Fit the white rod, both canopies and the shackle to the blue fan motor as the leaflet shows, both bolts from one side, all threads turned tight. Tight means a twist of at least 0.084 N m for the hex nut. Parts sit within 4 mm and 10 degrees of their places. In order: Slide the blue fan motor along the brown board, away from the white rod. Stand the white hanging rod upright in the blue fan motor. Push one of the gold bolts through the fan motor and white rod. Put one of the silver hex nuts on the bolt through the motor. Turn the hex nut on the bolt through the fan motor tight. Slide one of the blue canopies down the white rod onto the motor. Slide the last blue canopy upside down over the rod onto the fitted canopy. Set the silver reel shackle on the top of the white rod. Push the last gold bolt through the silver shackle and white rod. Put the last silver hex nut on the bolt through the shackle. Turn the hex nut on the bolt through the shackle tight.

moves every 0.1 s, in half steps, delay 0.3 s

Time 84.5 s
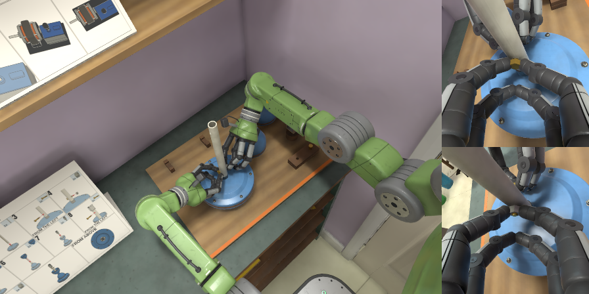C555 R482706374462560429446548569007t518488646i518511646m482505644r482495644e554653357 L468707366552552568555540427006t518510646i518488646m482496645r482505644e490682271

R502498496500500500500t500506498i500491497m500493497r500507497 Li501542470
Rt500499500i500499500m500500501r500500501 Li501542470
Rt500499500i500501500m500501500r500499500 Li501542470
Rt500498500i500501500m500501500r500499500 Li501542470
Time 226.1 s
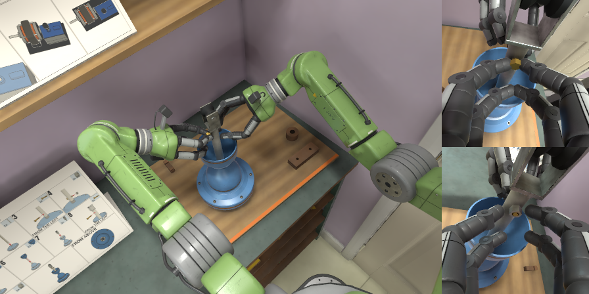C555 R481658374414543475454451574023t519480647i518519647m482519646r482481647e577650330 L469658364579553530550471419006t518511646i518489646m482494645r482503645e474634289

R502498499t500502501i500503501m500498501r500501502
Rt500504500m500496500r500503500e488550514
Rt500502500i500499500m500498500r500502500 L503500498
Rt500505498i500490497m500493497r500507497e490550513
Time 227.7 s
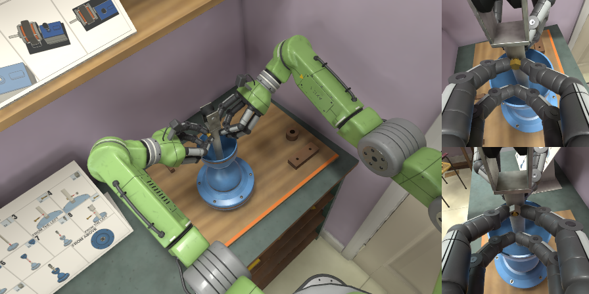C555 R482658372430549448447513584008t518488646i518512646m482506644r482494644e570640340 L468658365563555556551525418006t518511646i518489646m482494645r482503645e480648281

R502498496484500490500m500487493r500513493 L502496499515500509500
Ri500479490
Rt500515493i500478489m500486492r500514492
Ri500477489m500485492r500515492
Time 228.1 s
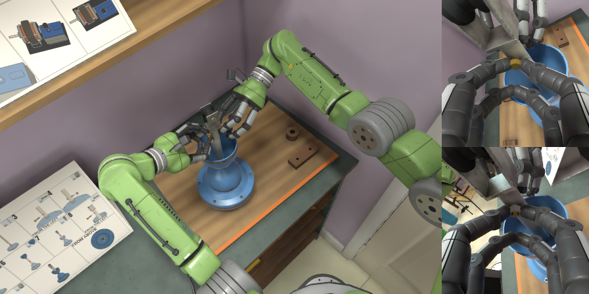C555 R482658371438545436452544576008t518488646i518512646m482505644r482494644e565633348 L468658366555549568545550427006t519511646i518489646m482494645r482503645e485657274

hold
Rt500508497i500488495m500492497r500508497
Rt501500500i500499500m500500501r500500501
Rt500499500i500501500m500501500r500499500
Rt500499499i500502500m500501499r500499499
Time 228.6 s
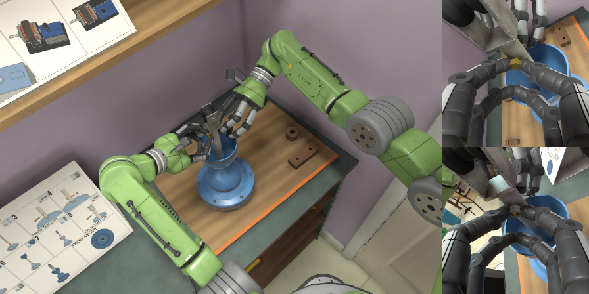C555 R482658371439544435453547575008t518488646i518512646m482505644r482494644e565632348 L468658366554548569545553428006t519511646i518489646m482494645r482503645e486657274

Rt500498500i500502500m500502499r500498499
Rt500497500i500503500m500502500r500498500 L502500499
Ri500503500m500503500r500498500
Rt500499500m500502500r500498500
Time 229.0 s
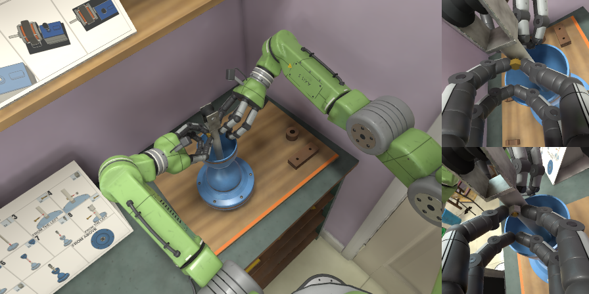C555 R482658371439544434453547575012t518486646i518514647m482507644r482492644e565632348 L468658366554548569545553428006t519511646i518489646m482494645r482503645e486657274

Ri500501500m500505501r500496501
Rt500499500m500506502r500494502
R502498499505500503500t500497500i500502500m500508502r500492502 L503498498496500498500
R503498500516500510500e507524492 L502498496488500491500e497494505
R503500500533500520500m500504501r500496501 L502498496472500481500
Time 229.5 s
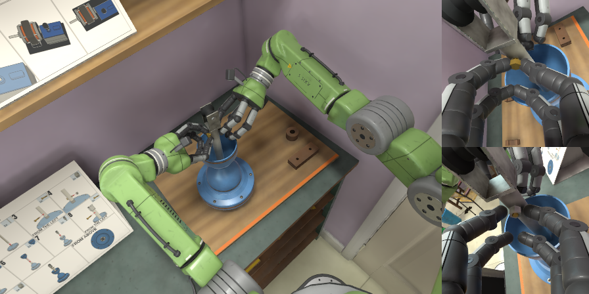C555 R482658371439544434453547575017t518484646i518517647m482511644r482489645e565632348 L468658366554548569545553428006t519511646i518489646m482494645r482503645e486657274

R500500500550500532500i500501500 L503500495455500472500
R498498501565500543500 L505498496444500465500
R500500503573500547500m500501500r500499500 L503500495437500463500
R500498503574500546500 L503498495436500461500
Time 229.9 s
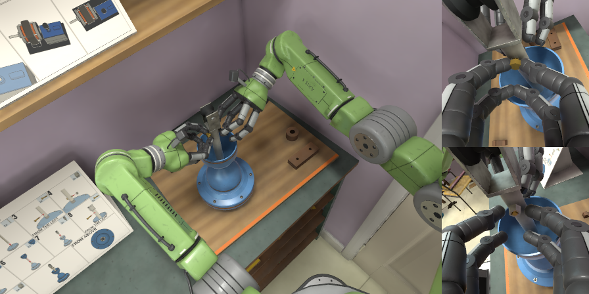C555 R482658372435547440450533580022t518481646i518519647m482518646r482482646e566636345 L468658366558551564549541423006t519511646i518489646m482494645r482503645e484655276

R500498503572500545500 L503496495440500463500
R498496501558500538500t500502499i500497499m500498499r500503499 L503498495451500470500
R500496500541500526500t500507498i500489497m500490497r500510497 L503498495464500480500
R502498499525500516500t500504500i500495500m500496500r500504500 L503498495479500489500
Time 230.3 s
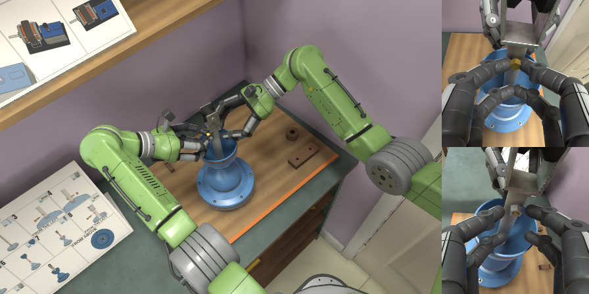C555 R481658374417547469451464579022t518481646i518519647m482519646r482481647e575648333 L469658364576555536552483416006t519511646i518489646m482494645r482503645e476638286

Ri500497501m500498501r500503501 L505500496491500495500
Rt500502501i500503501m500499502r500501502
Rt500503501m500497501r500503501
Rt500501500m500496500r500504500
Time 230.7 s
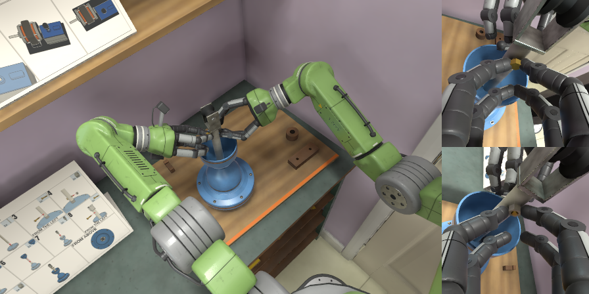C555 R481658375410539481459436565012t518486646i518514646m482514645r482486645e580655326 L470657364583551523548457423006t518511646i518489646m482494645r482503645e471625292

Rt500504498i500490497m500493497r500508497
R500498500496500498500t500504498i500489497 L503500498502500503500
R500498497488500494500t500504498r500505497 L502500499511500507500
R502498496476500486500t500506498i500492498m500497499r500503499 L502502499520500512500
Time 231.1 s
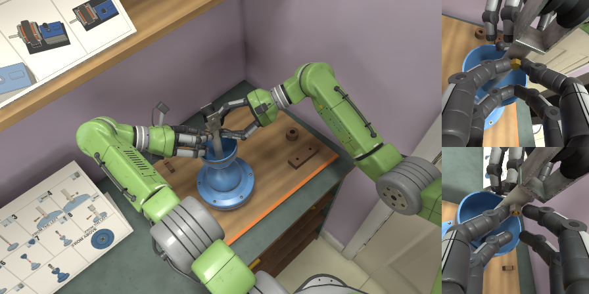C555 R481658374410539481459436566013t518486647i518516647m482511647r482489647e580656325 L470657363583550523548457423006t518511646i518489646m482494645r482503645e471624293

R502500496464500477500t500507497i500491497m500496498r500504498 L502500499530500519500
R503500495452500469500t500508497i500489496m500494498r500505498 L500500500541500526500
R503498495442500462500t501508497i500487495m500493497r500507497 L500500500550500532500
R503498495435500460500t501509497i500486495m500492497r500508497 L501498502556500535500
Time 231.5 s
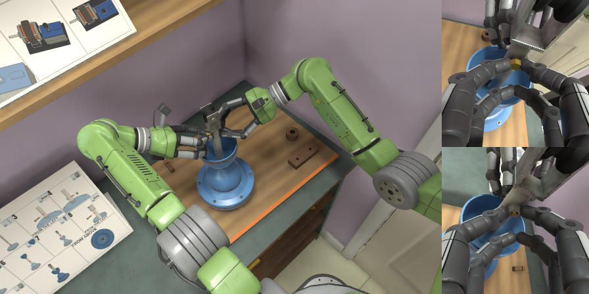C555 R481658374413542476455449573009t518487646i518512646m482507644r482494644e578654327 L469658364579553529551469420006t518511646i518489646m482494645r482503645e473629290

R505498493434500458500t500510496i500485494m500491496r500509496e462454558 L500498503556500535500e517540479
R503498495439500461500t500511495i500484493m500490495r500510495 L498498501553502532500
R502498496447500465500t500512495i500483492m500489495r500511494 L500498500548500528500
R503498495459500474500i500481491m500488494r500512493 L502498499536500523500
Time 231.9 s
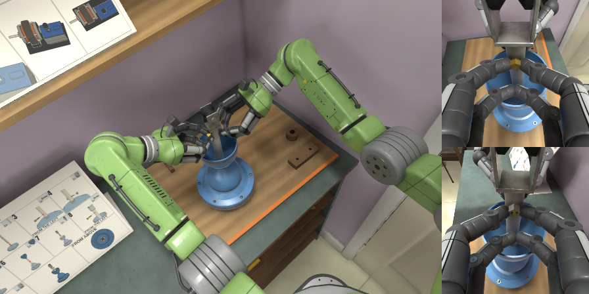C555 R482658373426549454447500585008t519487646i518512646m482506644r482495644e572644337 L469658365566556550553514416006t518511646i518489646m482494645r482503645e479643282

R503496495472500481500t500513494i500480490m500487493r500513493 L502498499525500516500
R503496498484500490500t500514494i500479490m500485493r500514493 L502500499515500509500
R502498496493500495500t500515493i500478489m500484492r500515492e493502508
Rt500508497i500488495m500492496r500508496 L502498499
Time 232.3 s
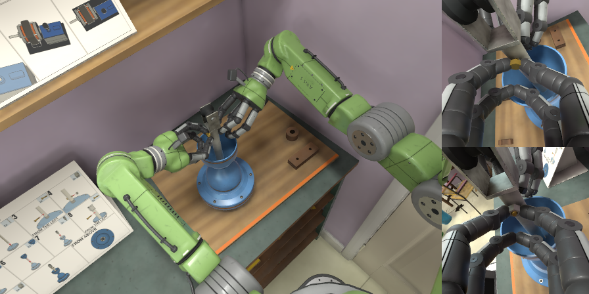C555 R482658372437545436452542577008t518488646i518512646m482506644r482495644e566636347 L468658366555550567546548426006t519511646i518489646m482494645r482503645e486652274

Rt501500500i500500501m500501500r500501500
Rt500499500i500501500r500499500
Rt500498500i500502500m500501500r500498500
Rt500498500i500502500m500501500r500498500
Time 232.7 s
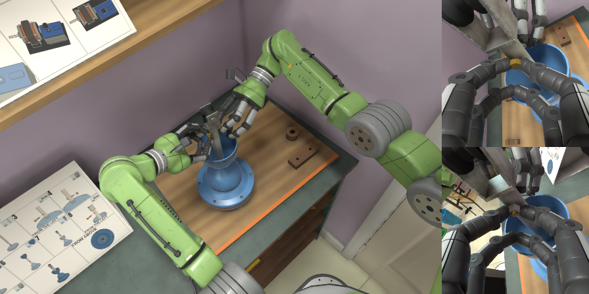C555 R483658371439544434454547575008t518487646i518512646m482506644r482495644e564635349 L468658366554548569545553428006t519511646i518489646m482494645r482503645e487655273

Rt500497500i500502500m500503500r500498500
Rt500498500i500502500r500498500
Rt500500499
Rt500500499i500502500m500504501r500495501
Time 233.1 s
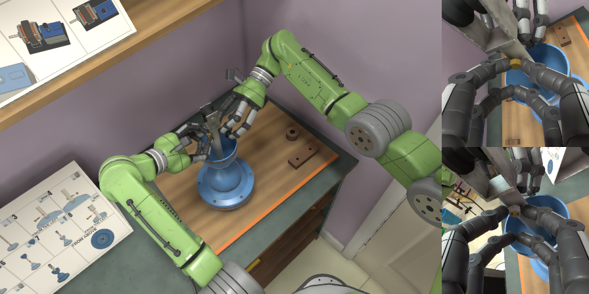C555 R482658371439544434453547575014t518484647i518515647m482509644r482492644e564635348 L468658366554548569545553428006t519511646i518489646m482494645r482503645e486655273

Rt500499500m500505502r500494502
R502498499507500505500t500497501i500503500m500507502r500491502 L503498498498500497500
R502498499517500512500m500506501 L503500498487500490500
R502500499532500521500 L502500496471500482500
R500500500550500532500 L503500495456500473500
R500500503566500542500r500499500 L505498493444500465500
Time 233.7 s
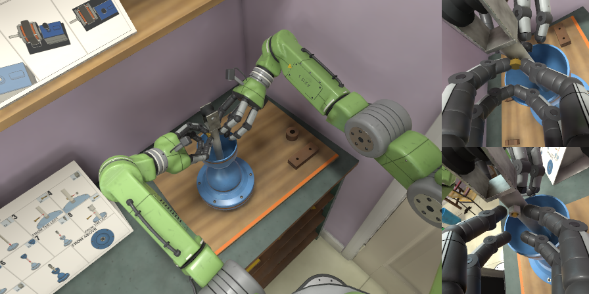C555 R482658371438544435453545576019t518483646i518517647m482515646r482486646e565635348 L468658366555548568546551427006t519511646i518489646m482494645r482503645e486654273

R500500503576500547500r500499500e520530471 L505498493436500461500e455440556
R500498503576500547500 L503498495436500461500i501541471
R498498501572502545500 L502498496440500463500i501541471
R500498500558502538500t500502500i500497499m500499500r500502500 L503496495450500468500i501541471
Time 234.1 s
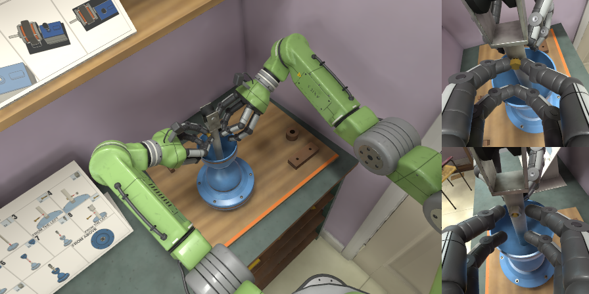C555 R482658373428550452447504585022t518481647i518519647m482519646r482481646e570643340 L469658365565555552552517417006t519511646i518489646m482494645r482503645e481645280

R500498500541500526500t500507498i500490497m500492498r500509498e514520479 L503496495463500479500i501541471e476452531
R502500499525500516500t500505500i500495500m500496500r500504500 L503498495479500489500i501541471
Rt500505500i500496500m500497500r500504500 Lt500472483i501541471
Rt500499500i500503501m500498501r500503501 Li501541471
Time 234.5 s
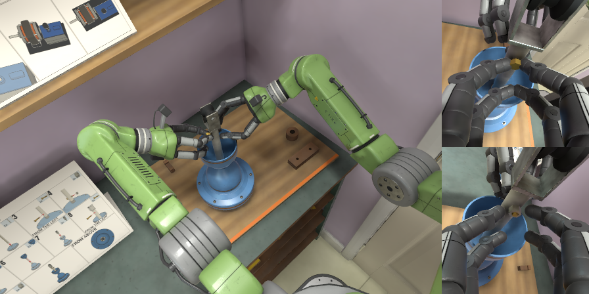C555 R481658374412542477456446572021t518481647i518519647m482519646r482481646e578652327 L469658364581552528549466420006t518511646i518489646m482494645r482503645e472629291

Ri500502500m500497501 Li501541471
Rm500496501r500503500 Li501541471
Rt500504499i500494498m500497498r500504498 Li501541471
R502498499t500510497i500485495m500489495r500512495 Li501541471
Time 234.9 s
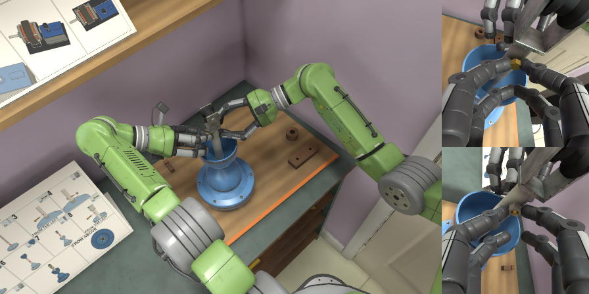C555 R481658374409538482460436565012t518486647i518514646m482514646r482487646e580654325 L470657363583550523548456424006t518511646i518489646m482494645r482503645e471626293

Rt500500501i500496500m500499500r500500501 Li501541471
Rt500502499i500496498m500496499r500503499 Li501541471
Rt500505498i500494497m500494498r500504498 Li501541471
R500500497496500498500t500508497i500491496m500491497r500508496 L503500498501500502500
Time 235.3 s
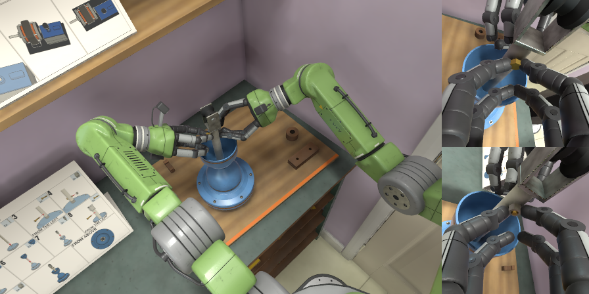C555 R481658374409538482460436565010t518487646i518512646m482508645r482493645e580654325 L470657363583551523548457424006t518511646i518489646m482494645r482503645e471626293

R500498497488500494500t500509497i500490497m500491497r500509497 L502502499509500505500
R502498496476500486500i500490496 L503502500520500512500
R502500496464500477500i500488496m500491496r500510496 L503500500530500519500
R503500495452500469500t501509497i500485494m500489495r500512495 L502500499541500526500e524556469
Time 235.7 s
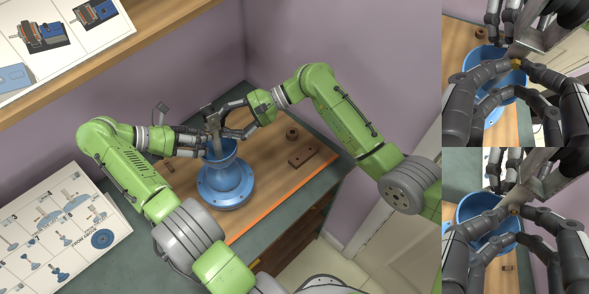C555 R481658374410539481459437566009t518486646i518512645m482506645r482494645e580654325 L470657363583551524548457423006t518511646i518489646m482494645r482503645e471626292

R503498495440500463500t501510496i500484493m500487494r500513494 L500498500550500532500
R505498493435500460500t500511495i500483493m500486493r500514493e457478565 L500498503556500535500e517536479
R505498493434498458500t500513494i500482492m500484492r500515492 L500496503558502535500
R503496495438498460500i500481491m500483491r500516491 L501496502554500533500
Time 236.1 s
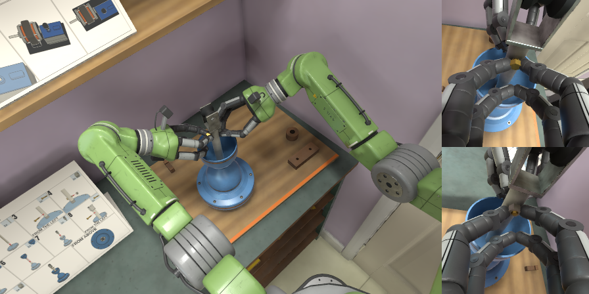C555 R481658374417546470451463579008t518488646i518512646m482506645r482494645e576648331 L469658364575555535552482417006t518511646i518489646m482494645r482503645e475636287

R503496495447500465500t500514494i500480491m500482491r500518491 L502498499548500528500
R503496495458502472500t500515493i500478489m500481490r500519490 L502498499537500521500
R502496496472500481500 L502500499525500516500
R502498496484500490500 L502500499515500509500
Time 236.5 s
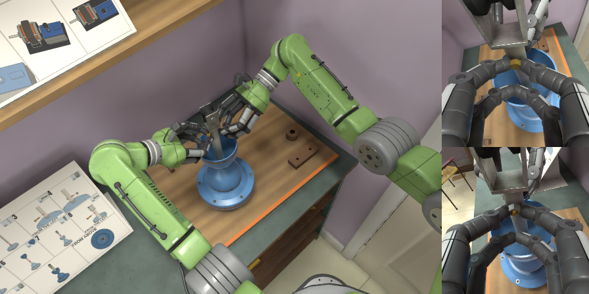C555 R482658372432548445448520583007t518488646i518512646m482505645r482495645e568640343 L468658366561554558550530419006t518511646i518489646m482494645r482503645e483648278

L502500499
Rt500508497i500488496m500490496r500510496 Li501541471
Rt501500500i500499500m500499500r500501500 Li501541471
Rt500499500i500501500m500501500r500499500 Li501541471
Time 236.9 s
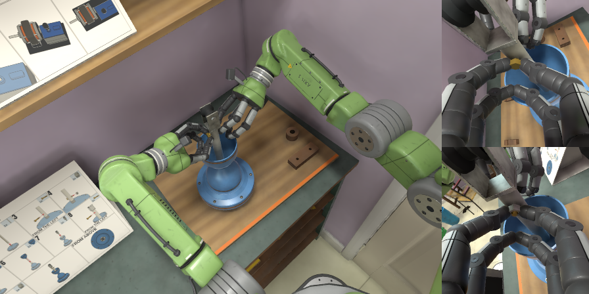C555 R482658371439544435453546575008t518488646i518512646m482505645r482495645e564635348 L468658366554548569545552428006t519511646i518489646m482494645r482503645e487654273

Rt500498500i500501500m500501500r500499500 Li501541471
Ri500502499m500502499r500498499 Li501541471
Rt500498499i500502499m500502499r500498499 Li502541471
R502498499t500497500i500503500m500503500r500497500 Li502541471
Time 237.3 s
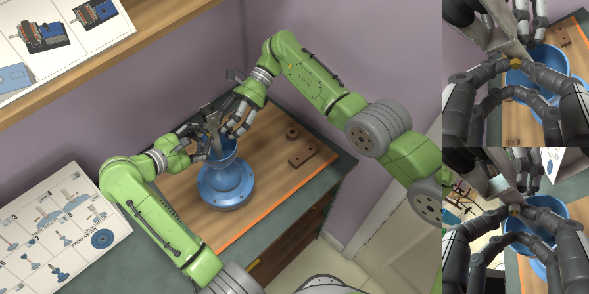C555 R482658371439544434453547575011t518487646i518513647m482507646r482493646e565635348 L468658366554548569545553428006t519511646i518489646m482494645r482503645e487654273

Rt500498500m500505500r500495500 Li502541471
Rm500507501r500493501 Li502541471
Rt501500500m500506501r500494501 Li502541471
R502500499505500503500t501497500i500503500m500507501r500493501 L503500498496500498500i502541471
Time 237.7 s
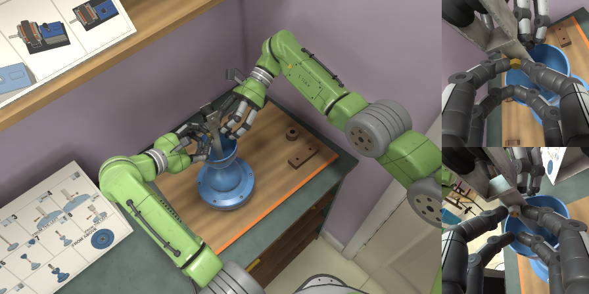C555 R482658371439544434453547575015t518484646i518515646m482509645r482491645e564635348 L468658366555548569545552428006t519511646i518489646m482494645r482503645e487654273

R502500499516500510500 L503500498487500493500i502541471
R502500499533500520500 L502498496472500484500i502541471
R500500500552500533500 L503498495456500473500i502541471
R498498501566500542500 L503498495444500465500i502541471
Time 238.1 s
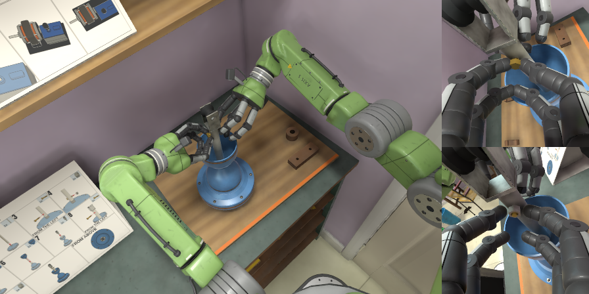C555 R482658371438544435453545576018t518483646i518517646m482516646r482484646e565635348 L468658366555548568546551427006t519511646i518489646m482494645r482503645e486654273

R500498503574500546500 L503498495438500460500i502541471
R500498503574500546500 L505498493436500461500i502541471
R498498501570500547500 L505496493439500464500i502541471
R498496501558500538500i500499500m500499500r500501500 L503498495450500468500i502541471
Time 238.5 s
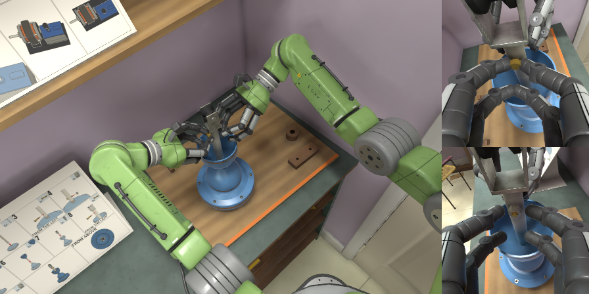C555 R482658372427550453447504585023t519480646i518519646m482519646r482481646e570643340 L469658365565555552552517417006t518511646i518489646m482494645r482503645e481644280

R501498502541500526500t500504499i500493498m500493498r500507498 L503498495464500477500i502541471
R502498499525500516500t500501500i500499500m500499500r500502500 L503500495479500489500i502541471
R502498499t500503501i500497501m500496501r500504501 L503500498i502541471
Rt500503501i500498501 Li502541471
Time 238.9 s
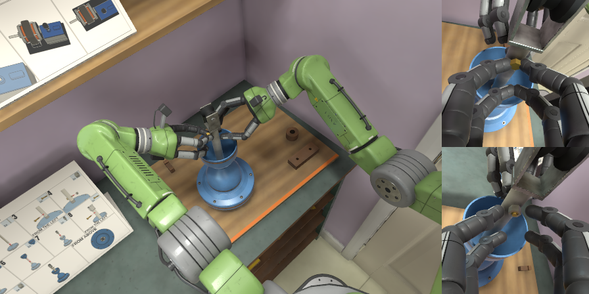C555 R481658374412542477456446572023t519480646i518519646m482519646r482481646e578654328 L469658364581552528550466420006t518511646i518489646m482494645r482503645e473626290

Rt500504500i500496500m500496500r500504500 Li502541471
Rt500505500i500495500m500495500r500505500 Li502541471
Rt500506500i500496500 Li502541471
Rt500505498i500494497m500493497r500507497 Li502541471
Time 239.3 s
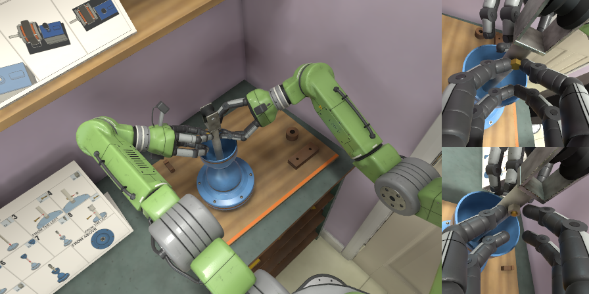C555 R480658374410538482460436565016t519483647i518516647m482515647r482485647e580657325 L470657364583551523548456424006t518511646i518489646m482494645r482503645e471623293

Rt500506496i500492496m500493496r500507496 Li502541471
R500500497496500498500t500507497i500490496m500492497r500508497 L503502498502500503500i502541471
R500500497488500494500t500508498 L503502498508500507500i502541471
R502500496476500486500t500508498i500490497m500494499r500506499 L503502498519502511500i502541471
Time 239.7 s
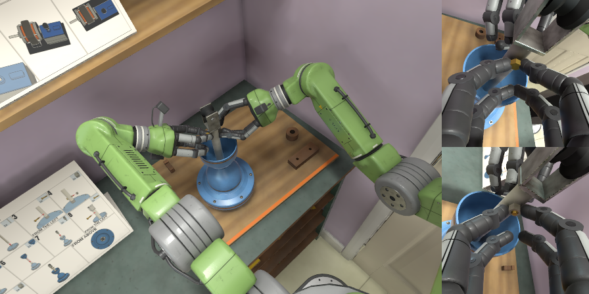C555 R481657374410538482459436565012t519486648i518513647m482511647r482489647e580657326 L469657364583551523548457424006t518511646i518489646m482494645r482503645e471623293

R502500496464500477500t500508497i500488496m500493497r500507497 L503500500530502519500i502541471
R502498496451500470500t500509496i500487495m500492496r500508496 L501500502542500528500i502541471
R503498495440500463500t500510496i500485494m500491496r500509496 L500500500550500532500i502541471
R505498493437500458500i500484493m500490495r500510495 L500498500556502535500i502541471
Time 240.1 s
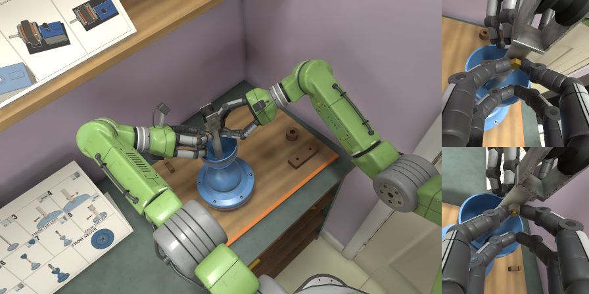C555 R481658374412541478456445571009t518487647i518512646m482506645r482494645e578655328 L469658364581553527550465421006t518511646i518489646m482494645r482503645e473626291

R505498493435500457500t500511495i500483492m500488494r500512494 L500496503557502534500i502541471
R503496495438500460500t500512495i500482492m500487494r500513494 L500496503553500532500i502541471
R503498495446500467500t500513494i500481491m500486493r500514493 L500500500548500528500i502541471
R505498496463500476500t500514494i500480491m500485493r500515493 L502498499535500521500i502541471
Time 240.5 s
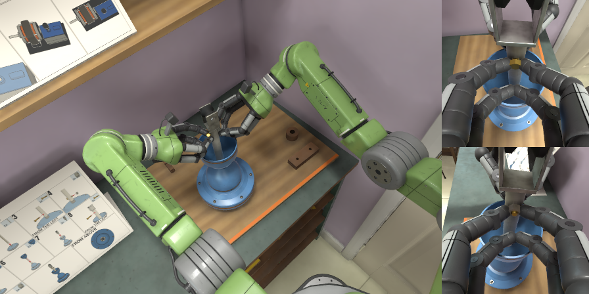C555 R481658373424549458447492585008t518488647i518512646m482506645r482494645e572645337 L469658365568557547553507415006t519511646i518489646m482494645r482503645e479641282

R503496498483500488500 Li502541471
Li502541471
Li502541471
Rt501512494i500481491m500487493r500513493 Li502541471
